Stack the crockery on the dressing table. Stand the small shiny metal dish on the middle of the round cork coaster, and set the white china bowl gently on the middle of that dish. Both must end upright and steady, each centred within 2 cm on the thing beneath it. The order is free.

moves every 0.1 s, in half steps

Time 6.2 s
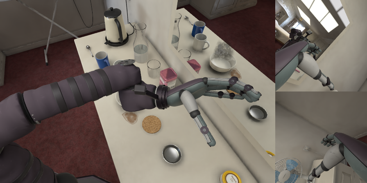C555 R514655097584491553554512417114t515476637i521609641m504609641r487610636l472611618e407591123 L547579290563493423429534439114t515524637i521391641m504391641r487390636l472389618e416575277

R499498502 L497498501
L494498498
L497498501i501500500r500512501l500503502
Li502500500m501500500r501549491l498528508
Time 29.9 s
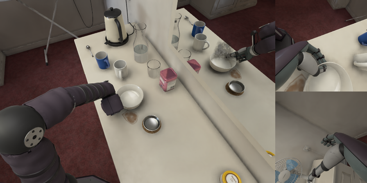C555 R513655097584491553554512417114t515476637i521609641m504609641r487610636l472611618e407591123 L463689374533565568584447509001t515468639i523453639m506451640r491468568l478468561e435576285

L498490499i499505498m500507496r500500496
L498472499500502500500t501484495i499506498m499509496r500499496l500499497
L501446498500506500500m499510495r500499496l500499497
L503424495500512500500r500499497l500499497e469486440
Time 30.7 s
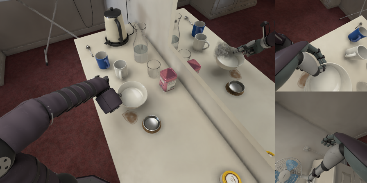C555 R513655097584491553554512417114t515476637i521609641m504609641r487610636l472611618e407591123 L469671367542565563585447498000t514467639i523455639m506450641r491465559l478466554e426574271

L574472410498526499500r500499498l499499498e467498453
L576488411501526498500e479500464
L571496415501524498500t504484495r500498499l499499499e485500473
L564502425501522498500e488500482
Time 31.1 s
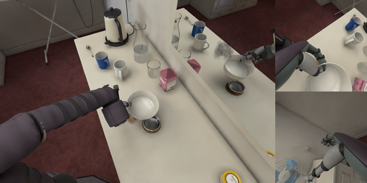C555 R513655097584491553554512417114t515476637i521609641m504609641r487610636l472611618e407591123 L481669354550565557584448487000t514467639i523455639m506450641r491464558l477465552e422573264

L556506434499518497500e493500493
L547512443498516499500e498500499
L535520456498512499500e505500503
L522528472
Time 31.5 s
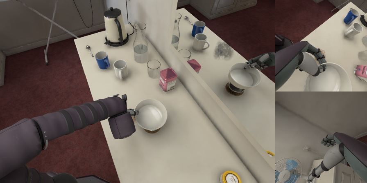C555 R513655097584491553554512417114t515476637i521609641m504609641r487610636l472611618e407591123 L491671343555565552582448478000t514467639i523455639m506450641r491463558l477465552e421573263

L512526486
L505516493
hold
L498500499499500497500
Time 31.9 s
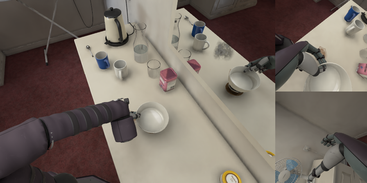C555 R513655097584491553554512417114t515476637i521609641m504609641r487610636l472611618e407591123 L492674342556565551582448478000t514467639i523455639m506450641r491463558l477465552e423573264

hold
hold
L497506501
L498516499
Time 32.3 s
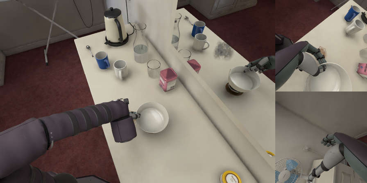C555 R513655097584491553554512417114t515476637i521609641m504609641r487610636l472611618e407591123 L492675342556565551582447478000t514467639i523455639m506450641r491463558l477465552e423573264

L498524499
L498526499t505484495m499512493
L498524499
L498520499
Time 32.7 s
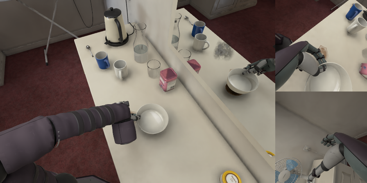C555 R513655097584491553554512417114t515476637i521609641m504609641r487610636l472611618e407591123 L492679341556565551582447478000t515467639i523455639m506450640r491463558l477465552e426573267

L498516499
L497512501
L497508501
hold
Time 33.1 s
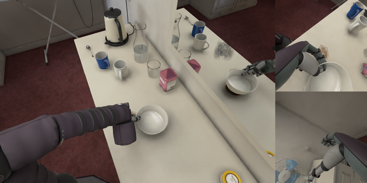C555 R513655097584491553554512417114t515476637i521609641m504609641r487610636l472611618e407591123 L492682341556565551582447478000t515467639i523454639m505451640r491463558l477465552e427573268

hold
L500500500
hold
hold
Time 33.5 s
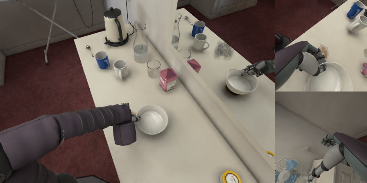C555 R513655097584491553554512417114t515476637i521609641m504609641r487610636l472611618e407591123 L492682341556565551582447478000t515467639i523454639m505451640r491463558l477465552e428573268

hold
L497500501t503488497m500508496
Lt501496499i500501500m500503499
Lt500501500i500499500m500499500
Lt500503500i500497500m500497500
L499498502t500505500i500495500m500494500
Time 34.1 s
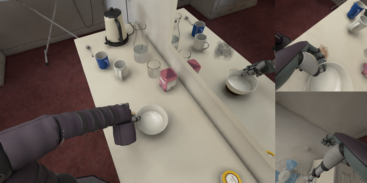C555 R513655097584491553554512417114t515476637i521609641m504609641r487610636l472611618e407591123 L492682341556565551582447478003t515469639i523452639m505449640r491463558l477465552e428573268

Lt500514500i500484500m500485500r500502505l501502504
Lt500511500i500484501r500504508l501502505
Lr500504508l501502505
Lm501498500r500502506l500501506
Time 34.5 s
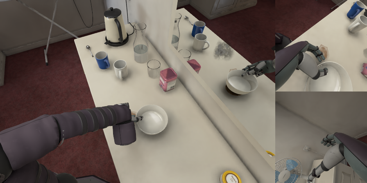C555 R513655097584491553554512417114t515476637i521609641m504609641r487610636l472611618e407591123 L492682341556565551582447478031t515481640i523436640m506435640r491467565l478467557e427573268

Lr500501504l500501505
Lr500500503l500501504
Le494500508
Le487502518
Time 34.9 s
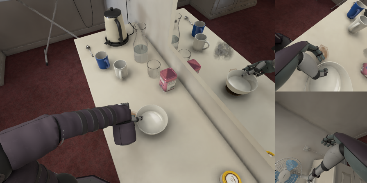C555 R513655097584491553554512417114t515476637i521609641m504609641r487610636l472611618e407591123 L492682341556565551582447478032t515482639i523435640m506434640r491468570l478468562e427573269

Le482502529
Le480504532
Le480504532
Le482506534
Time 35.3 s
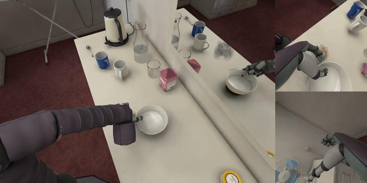C555 R513655097584491553554512417114t515476637i521609641m504609641r487610636l472611618e407591123 L492682341556565551582447478032t515481639i523435640m507434640r491468570l478468562e424574273

Le482506534
Le482506534
Le483506532
L498492499e476506527
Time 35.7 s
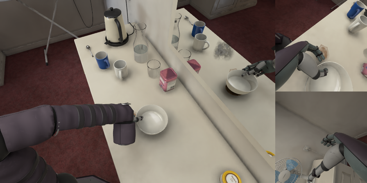C555 R513655097584491553554512417114t515476637i521609641m504609641r487610636l472611618e407591123 L492682341556565551582447478032t515481639i523435640m507434640r491468570l478468562e421575279

L492474494e460506512
L485450487500500500500
L477426477
L473414462
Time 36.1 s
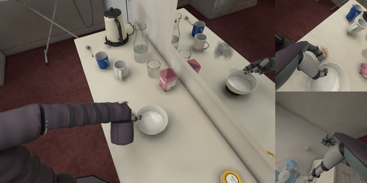C555 R513655097584491553554512417114t515476637i521609641m504609641r487610636l472611618e407591123 L490675339556565551582447478032t515481639i523435640m507434640r491468570l478468562e412576278

L472414442
L472420425
L474430419
L476442422
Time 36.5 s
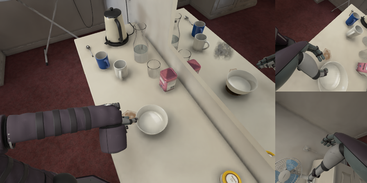C555 R513655097584491553554512417114t515476637i521609641m504609641r487610636l472611618e407591123 L486662328556565551582447478032t515481639i523435640m507434640r491468570l478468562e397578271

L479452435
L484464450
L490478469
L496490485
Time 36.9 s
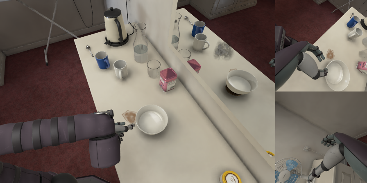C555 R513655097584491553554512417114t515476637i521609641m504609641r487610636l472611618e407591123 L483655319556565551582447478032t515481639i523435640m507434640r491468570l478468562e390581268

hold
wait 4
L501500503
hold
hold
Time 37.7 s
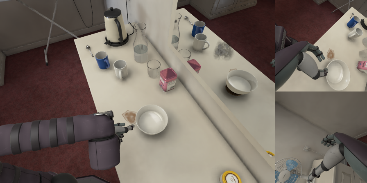C555 R513655097584491553554512417114t515476637i521609641m504609641r487610636l472611618e407591123 L483655318556565551582447478032t515481639i523435640m507434640r491468570l478468562e390581268

hold
hold
hold
hold
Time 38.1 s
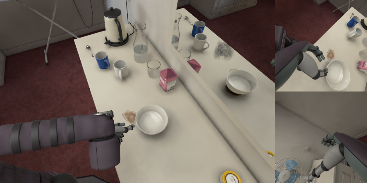C555 R513655097584491553554512417114t515476637i521609641m504609641r487610636l472611618e407591123 L483655318556565551582447478032t515481639i523435640m507434640r491468570l478468562e390581268

hold
hold
hold
hold
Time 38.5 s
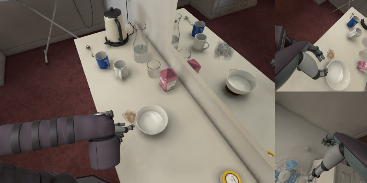C555 R513655097584491553554512417114t515476637i521609641m504609641r487610636l472611618e407591123 L483655318556565551582447478032t515481639i523435640m507434640r491468570l478468562e390581268

done
